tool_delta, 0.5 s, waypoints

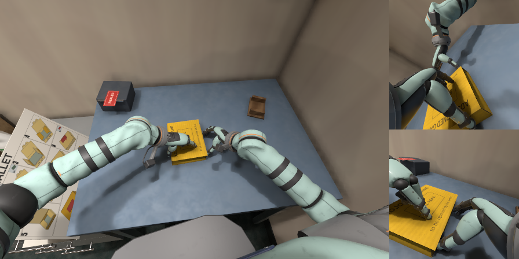R 60 585 345, -53 85 -4, -9 -1 100, 70, tips 12 -2 105, 18 81 106, 4 80 105. L -23 574 309, 15 99 8, -93 17 -32, 60, tips 12 13 102, 13 -83 106, 5 -37 62. Base. Head -17 50. Camera 1390, 2 82 57, 100 -3 0

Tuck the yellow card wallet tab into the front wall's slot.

R493500496501501499497t502500500i503493500m500499500 L499508498505501501489t496493501i501507501m500500500 B500500500 E501500
